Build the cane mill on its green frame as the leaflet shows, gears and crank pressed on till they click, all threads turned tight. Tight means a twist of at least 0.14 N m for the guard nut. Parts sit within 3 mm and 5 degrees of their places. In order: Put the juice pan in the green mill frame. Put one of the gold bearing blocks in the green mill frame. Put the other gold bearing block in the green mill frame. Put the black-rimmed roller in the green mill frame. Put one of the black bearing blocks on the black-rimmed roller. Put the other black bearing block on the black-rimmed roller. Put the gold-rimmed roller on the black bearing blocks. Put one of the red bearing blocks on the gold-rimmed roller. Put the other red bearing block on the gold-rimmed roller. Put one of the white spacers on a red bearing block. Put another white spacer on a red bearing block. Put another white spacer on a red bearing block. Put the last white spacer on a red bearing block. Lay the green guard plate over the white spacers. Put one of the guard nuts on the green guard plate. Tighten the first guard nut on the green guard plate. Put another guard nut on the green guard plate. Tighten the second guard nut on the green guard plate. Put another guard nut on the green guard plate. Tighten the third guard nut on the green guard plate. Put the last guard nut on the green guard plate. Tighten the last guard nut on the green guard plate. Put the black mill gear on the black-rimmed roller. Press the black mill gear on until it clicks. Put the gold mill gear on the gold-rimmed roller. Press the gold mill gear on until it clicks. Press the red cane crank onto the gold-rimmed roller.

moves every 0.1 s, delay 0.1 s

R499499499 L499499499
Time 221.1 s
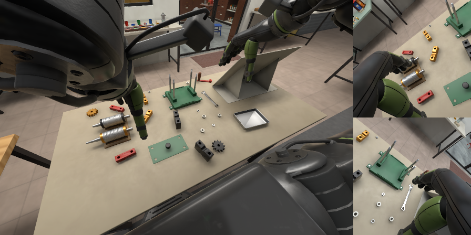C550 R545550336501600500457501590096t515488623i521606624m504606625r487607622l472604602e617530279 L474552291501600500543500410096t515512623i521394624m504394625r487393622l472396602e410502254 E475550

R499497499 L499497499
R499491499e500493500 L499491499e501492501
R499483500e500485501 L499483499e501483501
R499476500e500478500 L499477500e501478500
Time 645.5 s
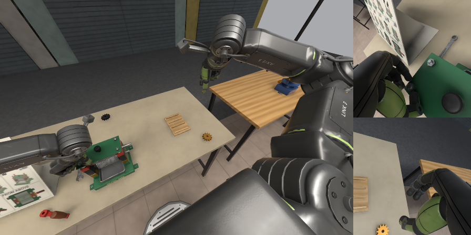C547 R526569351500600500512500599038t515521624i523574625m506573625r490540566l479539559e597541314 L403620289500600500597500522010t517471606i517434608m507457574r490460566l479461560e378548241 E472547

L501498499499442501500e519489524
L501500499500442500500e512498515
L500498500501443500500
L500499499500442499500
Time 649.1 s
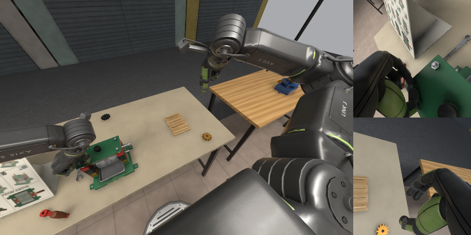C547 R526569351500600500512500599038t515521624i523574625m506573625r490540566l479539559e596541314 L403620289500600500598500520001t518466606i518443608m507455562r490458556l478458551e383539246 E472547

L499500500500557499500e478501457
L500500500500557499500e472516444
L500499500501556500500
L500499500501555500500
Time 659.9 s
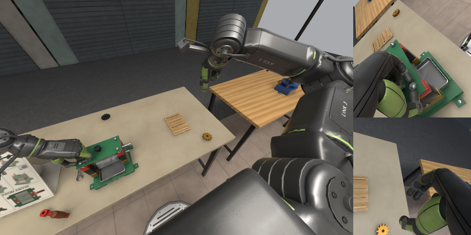C547 R527569351500600500512500599038t515521624i523574625m506573625r490540566l479539559e597541314 L403619291500600500408500460004t518468607i518440608m506456574r490460566l478461560e370546217 E472547

L501500500500497500500t500498500i500501500
L500500499500499500500t500499500i500501500
L500500498500502500500t500498498i501504498m500500499r500500499l500500499
L501500498500514501500t500495496i501507496m500500497r500500497l501500497
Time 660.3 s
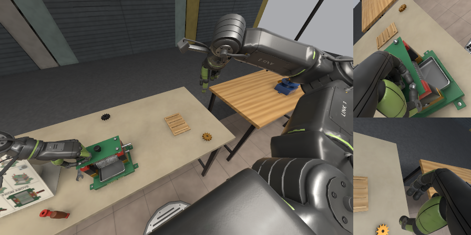C547 R526569351500600500512500599038t515521624i523574625m506573625r490540566l479539559e597541314 L403620291500600500410500456002t518467607i518441608m506456574r490460566l478461560e370546214 E472547

L501500499500536501500t501492496i502510495
L501499499500552500500t501493497m500500497r500500497l501499497
L501499499500557499500t501492497i502510495m500500497r500500497l501500498
L501499498500558500500m500500497r500500497l500500498e519500549
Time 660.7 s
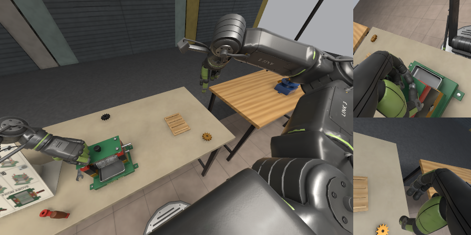C547 R526569351500600500512500599038t515521624i523574625m506573625r490540566l479539559e596541314 L403620291500600500401500513001t518466606i519442608m506456571r490460562l479460556e372548226 E472547

L501499498500559500500m500500497r500500497l500500498
L500499497500558500500m500500497r500500497l500500498
L500499497500558500500
L499499498500558500500i502511494m500500497r500499498l500499498
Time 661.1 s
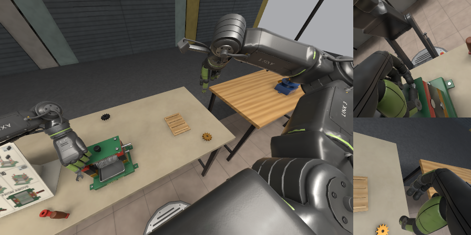C547 R526569351500600500512500599038t515521624i523574625m506573625r490540566l479539559e596541313 L404619290501600500447500585001t518466606i518442608m506456567r491460559l479460553e380548244 E472547

L499499498500558500500e514489517
L498499498501558500500
L498499498501558500500m500499498r499499499l500499499
L498499499500558500500
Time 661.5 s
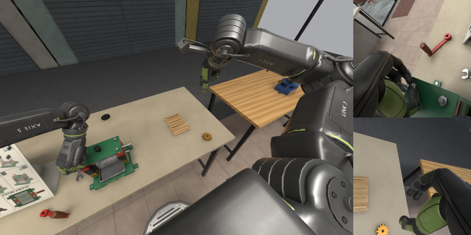C547 R526569351500600500512500599038t515521624i523574625m506573625r490540566l479539559e596541314 L404620289501600500532500595001t518466606i518442609m506456564r491459557l479459552e385545251 E472547

L497500499500557500500e499485494
L497500500501558500500r500499499
L498500500501559500500
L498500500500558499500
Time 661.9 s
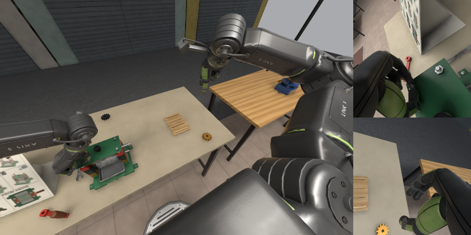C547 R526569351500600500512500599038t515521624i523574625m506573625r490540566l479539559e596541314 L403619289500600499593500536002t517466606i518442609m506455563r490458556l478459551e384539249 E472547

L498500500500558499500
L499500501501558499500e476504453
L500500501501559499500e472517440
L500500500500558499500
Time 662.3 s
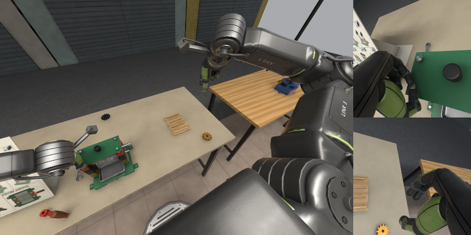C547 R526569352500600500512500599038t515521624i523574625m506573625r490540566l479539559e596541314 L402619290500600499587500451002t517466606i518443609m506455563r490458556l478459551e377537233 E472547

L500500500500555500500
L501500500501551500500
L501500500501543499500
R501499499 L501500499500536499500e500492482
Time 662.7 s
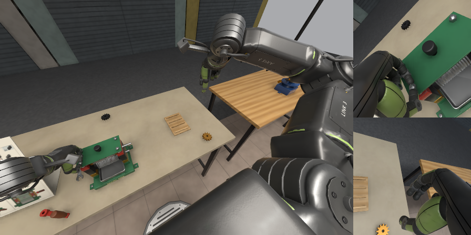C547 R526569352500600500512500599038t515521624i523574625m506573625r490540566l479539559e596541314 L402620291499600500526500403002t518466606i518443608m506455563r490458556l478459551e370541210 E472547

L501500499500532499500i502509494
L501500499500524500500t500496498i501505497
L501499499501511500500t500501500i499500500
Lt500503500i500498500
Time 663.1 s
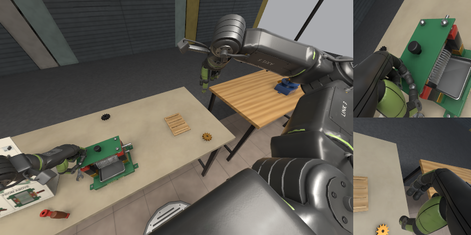C547 R526569351500600500512500599038t515521624i523574625m506573625r490540566l479539559e597541314 L402620291499600500485500401002t518466606i519443608m506455563r490458556l478459551e371537205 E472547

L500499499500501500500t500505502i500495500
Lt499508501i499491499m500501503r500501502l500501501e499503499
L500499499t500503499i499492499m500501506r500501504l500501503
Li499496500m500500507l501503504
